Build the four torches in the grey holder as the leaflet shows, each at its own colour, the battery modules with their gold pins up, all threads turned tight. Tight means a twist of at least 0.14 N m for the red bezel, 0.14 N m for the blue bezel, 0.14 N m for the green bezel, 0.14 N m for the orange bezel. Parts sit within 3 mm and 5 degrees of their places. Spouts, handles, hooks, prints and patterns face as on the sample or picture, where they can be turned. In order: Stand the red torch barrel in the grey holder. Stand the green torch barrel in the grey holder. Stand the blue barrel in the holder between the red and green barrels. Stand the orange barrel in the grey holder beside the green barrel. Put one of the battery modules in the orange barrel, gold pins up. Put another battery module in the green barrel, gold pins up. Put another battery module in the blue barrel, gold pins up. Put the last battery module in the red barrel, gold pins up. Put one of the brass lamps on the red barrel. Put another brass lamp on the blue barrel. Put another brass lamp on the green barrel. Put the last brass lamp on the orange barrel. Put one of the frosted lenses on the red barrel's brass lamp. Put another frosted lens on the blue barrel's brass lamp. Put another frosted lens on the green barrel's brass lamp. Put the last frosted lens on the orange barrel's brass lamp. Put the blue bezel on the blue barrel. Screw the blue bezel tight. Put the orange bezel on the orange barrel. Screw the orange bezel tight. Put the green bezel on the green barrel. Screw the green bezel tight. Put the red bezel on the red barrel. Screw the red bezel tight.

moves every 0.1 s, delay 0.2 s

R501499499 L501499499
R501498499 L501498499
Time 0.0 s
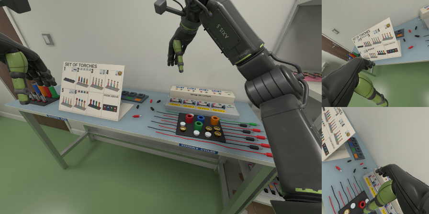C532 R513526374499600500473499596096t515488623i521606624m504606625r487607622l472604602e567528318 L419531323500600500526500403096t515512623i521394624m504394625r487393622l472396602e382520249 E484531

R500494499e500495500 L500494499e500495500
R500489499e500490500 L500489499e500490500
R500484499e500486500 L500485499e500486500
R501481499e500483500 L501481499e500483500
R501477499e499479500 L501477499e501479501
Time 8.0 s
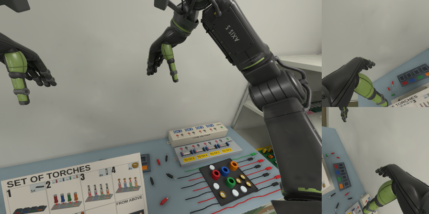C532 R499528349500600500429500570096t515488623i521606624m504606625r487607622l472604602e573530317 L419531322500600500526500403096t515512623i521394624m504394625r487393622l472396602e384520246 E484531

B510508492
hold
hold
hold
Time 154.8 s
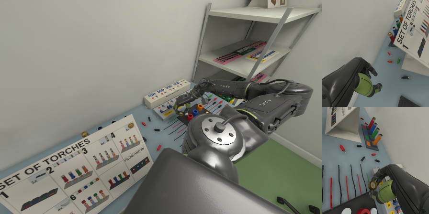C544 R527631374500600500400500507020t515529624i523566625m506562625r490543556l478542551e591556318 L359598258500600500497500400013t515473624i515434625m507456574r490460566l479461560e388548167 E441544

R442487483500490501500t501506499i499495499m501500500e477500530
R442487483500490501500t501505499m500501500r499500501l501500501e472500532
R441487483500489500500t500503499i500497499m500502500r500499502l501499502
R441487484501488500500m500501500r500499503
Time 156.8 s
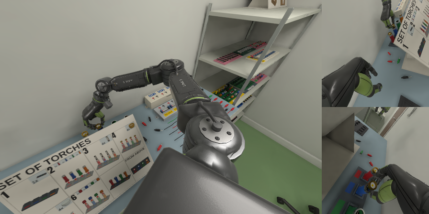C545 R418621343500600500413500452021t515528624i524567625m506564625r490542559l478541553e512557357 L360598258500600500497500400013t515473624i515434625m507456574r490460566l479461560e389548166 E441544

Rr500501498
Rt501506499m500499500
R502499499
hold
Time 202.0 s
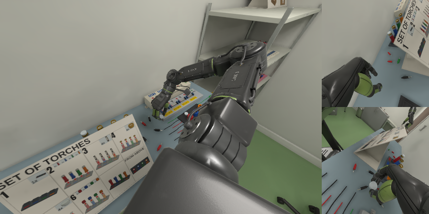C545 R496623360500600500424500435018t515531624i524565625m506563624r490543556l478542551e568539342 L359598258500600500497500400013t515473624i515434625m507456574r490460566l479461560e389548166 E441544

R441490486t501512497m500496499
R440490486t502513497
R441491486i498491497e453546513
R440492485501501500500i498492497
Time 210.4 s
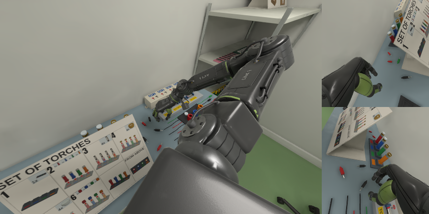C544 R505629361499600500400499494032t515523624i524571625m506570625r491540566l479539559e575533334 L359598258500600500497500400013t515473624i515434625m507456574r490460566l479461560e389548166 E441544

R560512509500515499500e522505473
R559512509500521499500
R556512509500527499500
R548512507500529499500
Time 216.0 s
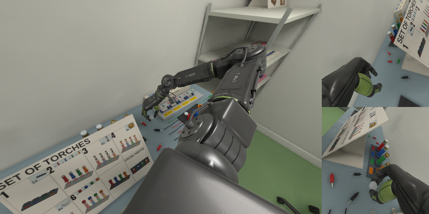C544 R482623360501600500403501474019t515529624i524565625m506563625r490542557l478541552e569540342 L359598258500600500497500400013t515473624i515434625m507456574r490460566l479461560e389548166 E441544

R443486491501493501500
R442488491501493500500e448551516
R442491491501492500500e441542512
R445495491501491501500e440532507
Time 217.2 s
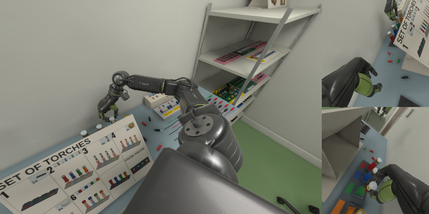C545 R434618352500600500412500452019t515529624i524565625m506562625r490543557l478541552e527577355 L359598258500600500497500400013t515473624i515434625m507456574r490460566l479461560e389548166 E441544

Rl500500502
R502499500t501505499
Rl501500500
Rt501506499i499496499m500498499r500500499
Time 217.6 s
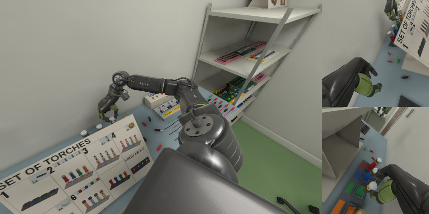C545 R434618352500600500412500452020t515529624i524565625m506562625r490542559l478541554e527577355 L360598258500600500497500400013t515473624i515434625m507456574r490460566l479461560e389548166 E441544

R501499499
Rr500501499l500500499
R501500499
R501504499
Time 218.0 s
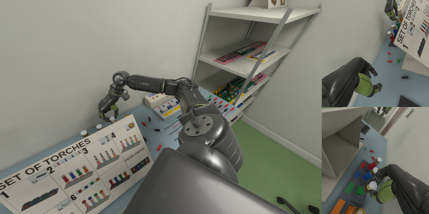C545 R434618353500600500412500452019t515529624i524565625m506562625r490542558l479541553e527577355 L360598258500600500497500400013t515473624i515434625m507456574r490460566l479461560e389548166 E441544

R501507499
R501508498
R500506499t500504499m500499500r500500501l500500501
R500503499i499497499
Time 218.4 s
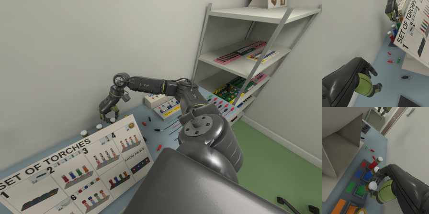C545 R434621353500600500412500452019t515529624i524565625m506562625r490542558l478541553e528578354 L360598258500600500497500400013t515473624i515434625m507456574r490460566l479461560e389548166 E441544

Rr500499501
hold
hold
Rt500502500i500498500m500499500
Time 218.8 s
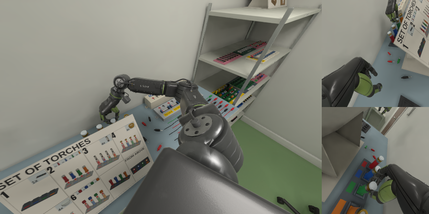C545 R434622353500600500412500452019t515529624i524565625m506562625r490542559l478541554e528579354 L359598258500600500497500400013t515473624i515434625m507456574r490460566l479461560e389548166 E441544

Rt501500500i501500500m500499500
Rt500498500i500502500m500502500
R501497499t500496500i500504500m500505500
R502489500t500495500i499505500m500506500
R506480501i500502500m500506500r500500502l500500501
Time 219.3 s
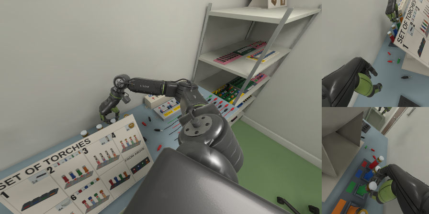C545 R434622353500600500412500452021t515528624i524566625m506563625r490542559l478541554e528579354 L359598258500600500497500400013t515473624i515434625m507456574r490460566l479461560e389548166 E441544

R520481506500498500500i500501500l500500502
R535487512500497500500
R548497517500497500500i500501500r500500502l501498503
R556505519499496500500l501498503
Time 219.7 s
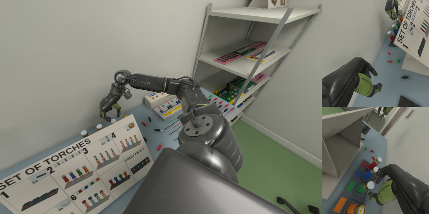C545 R438616354500600500413500451032t515523624i524570625m506570625r490541561l478541555e531576355 L360598258500600500497500400013t515473624i515434625m507456574r490460566l479461560e390548166 E441544

R557509520499496500500r500500502l501499503
R556511520500496500500r500500502
R556513519500496500500r500500502
R556513519500496500500l500500501
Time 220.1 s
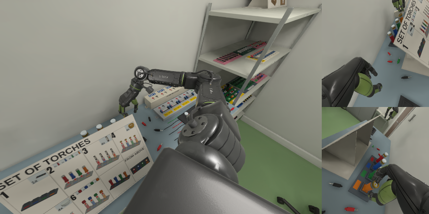C545 R460618362500600500416500446033t515523624i524571625m506570625r490541563l479539558e549566353 L359598258500600500497500400013t515473624i515434625m507456574r490460566l479461560e389548166 E441544

R556512519500496500500r500499501
R556512519499497500500
R556512520500497500500r500499501
R556512520500496500500
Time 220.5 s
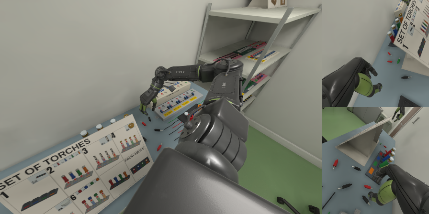C545 R485624371500600500419500441033t515523624i524571625m506570625r490541565l479539559e562552348 L359598258500600500497500400013t515473624i515434625m507456574r490460566l479461560e389548166 E441544

R555513519500496500500
R555513519500496500500
R556512520500496500500
R555512520500496500500
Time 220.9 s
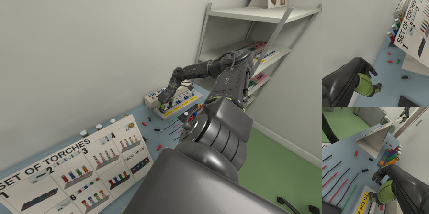C545 R510630381500600500422500437033t515523624i524571625m506570625r490540566l479539560e565545346 L359598258500600500497500400013t515473624i515434625m507456574r490460566l479461560e389548166 E441544

R553512518501496500500
R548512516501496499500
R534512512500497499500
R519512506500498499500
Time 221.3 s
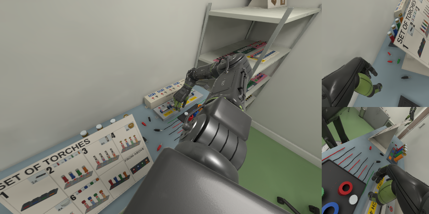C545 R535636389499600500426499433033t515523624i524571625m506570625r490540566l479539560e563550347 L359598258500600500497500400013t515473624i515434625m507456574r490460566l479461560e389548166 E441544

R508507502
hold
hold
hold
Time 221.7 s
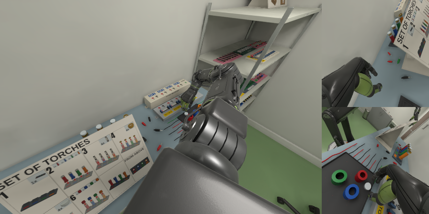C545 R545641393500600500428500431033t515523624i524571625m506570625r490540566l479539560e561558348 L359598258500600500497500400013t515473624i515434625m507456574r490460566l479461560e389548166 E441544

hold
hold
hold
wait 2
R497503494
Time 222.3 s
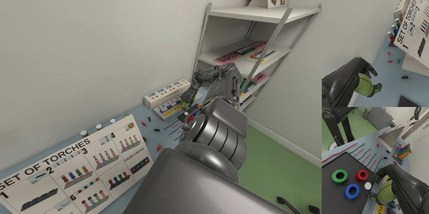C545 R545641393500600500428500431033t515523624i524571625m506570625r490540566l479539560e561557348 L359598258500600500497500400013t515473624i515434625m507456574r490460566l479461560e389548166 E441544

R495509491
R497517493
R499521497
R500518498
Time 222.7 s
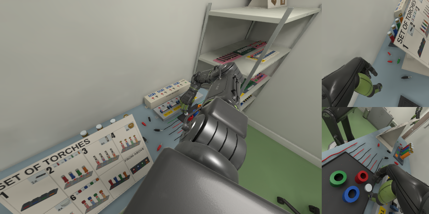C545 R544644391500600500428500431033t515523624i524571625m506570625r490540566l479539560e561557348 L359598258500600500497500400013t515473624i515434625m507456574r490460566l479461560e389548166 E441544

R500511499
R500505499
hold
hold
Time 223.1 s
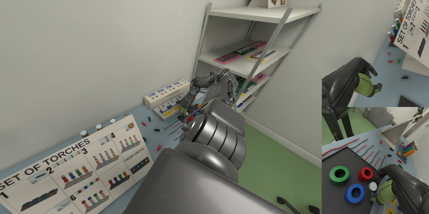C545 R543651391500600500428500431033t515523624i524571625m506570625r490540566l479539560e559563349 L359598258500600500497500400013t515473624i515434625m507456574r490460566l479461560e389548166 E441544

hold
Rt500505500i500496500m500495500
hold
Rt500505500i500496500m500495500
Rt500505500i500496500
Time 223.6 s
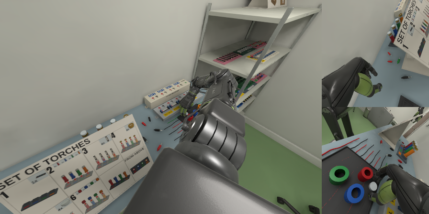C545 R544651391501600500428501431029t515524624i524569625m506568625r490540566l479539560e559564349 L359598258500600500497500400013t515473624i515434625m507456574r490460566l479461560e389548166 E441544

Rt500509498i499496499m500496499r500500499l500500499
R500499498t502521494i499491498m500491497r500500497l500500497
R500495498l501500497
R501489498t502516495i499491497r500500497
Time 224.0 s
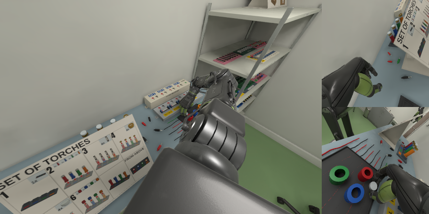C545 R544651391501600500428501431020t515529624i524565625m506563625r490540565l479539559e559564349 L359598258500600500497500400013t515473624i515434625m507456574r490460566l479461560e389548166 E441544

R501483499t501508498i499493498m500496498r500500497l501501498
R500480499t500506499i499495499m500496499l501500498
R500486498t500505499i499496499m500497499r500500497l500500498
Rm500498500l500500498
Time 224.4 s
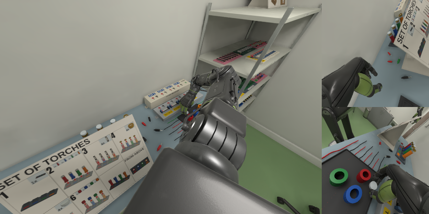C545 R544647391500600500428500431018t515530624i524565625m506562625r491540561l479540556e560560348 L359598258500600500497500400013t515473624i515434625m507456574r490460566l479461560e389548166 E441544

Rt501504499i499498500m500499500r499501498
R500499499t501503499l500501499
R499497499m500499499r499502500l500501500
R493489497t500503499i500498499r500501501
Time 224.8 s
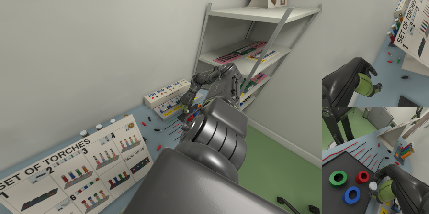C545 R544645391500600500428500431020t515529624i523565626m506563625r490540559l479540553e561558348 L359598258500600500497500400013t515473624i515434625m507456574r490460566l479461560e389548166 E441544

R485481494i500497499l500500501
R470477489r500500501
R455476484t500506499i500496499m500498500
R446476482t500507499r500501499l501500499
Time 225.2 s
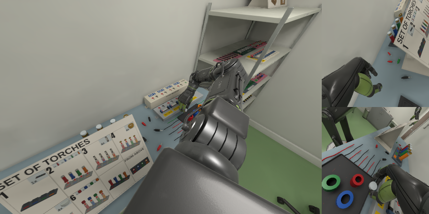C545 R538640390500600500428500431020t515528624i524565625m506563625r490541559l478541554e562553348 L359598258500600500497500400013t515473624i515434625m507456574r490460566l479461560e389548166 E441544

R444478481m500497499r500501498
R443480480i499495499r500501498l500501498
R443481480t501505499i499497499
R442482480500500500500t501504499m500499499l501500500
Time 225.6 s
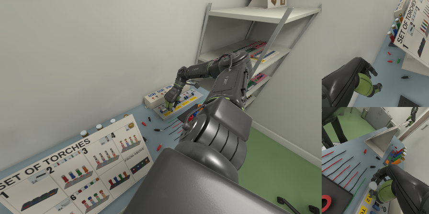C545 R515630383500600500428501431019t515529624i524565625m506562625r490542558l479541553e564547346 L359598258500600500497500400013t515473624i515434625m507456574r490460566l479461560e389548166 E441544

R442482480r500499501l501499501
R442482480t500504499i500498500m500499500r500499502l500499502
R443483481i500497499e476533510
R442484481e467532511
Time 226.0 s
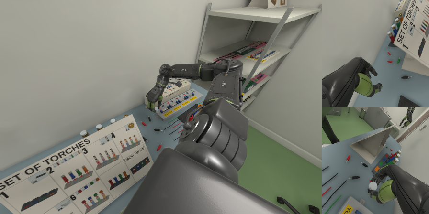C545 R488623374500600500428500430020t515529624i524565625m506562625r490542558l479541553e561554349 L359598258500600500497500400013t515473624i515434625m507456574r490460566l479461560e389548166 E441544

R442485481e460529511
R444489481501500500500
R449493482
R465501487
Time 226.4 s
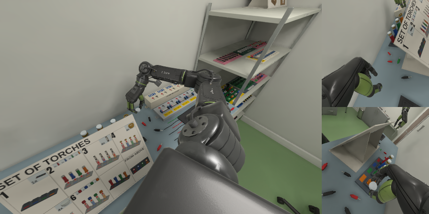C545 R462616366500600500428500431020t515529624i524565625m506563625r490541560l478540554e547567353 L359598258500600500497500400013t515473624i515434625m507456574r490460566l479461560e389548166 E441544

R481508493
R493507496
hold
hold
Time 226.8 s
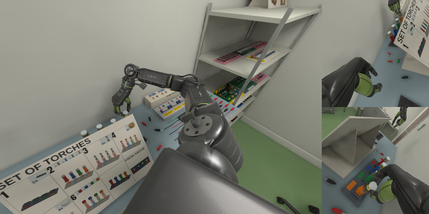C545 R449618362500600500428500431020t515529624i524565625m506563625r490541560l478540554e534574355 L360598258500600500497500400013t515473624i515434625m507456574r490460566l479461560e389548166 E441544

hold
hold
hold
R502503499t502504499i499497500m500498499r500500501
R503507499
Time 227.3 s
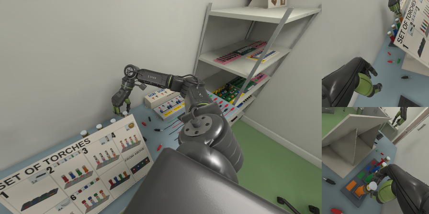C545 R449618362500600500428500431020t515529624i524565625m506563625r490541560l478540554e533574355 L359597258500600500497500400013t515473624i515434625m507456574r490460566l479461560e389548166 E441544

R502508500
R501506500
hold
hold
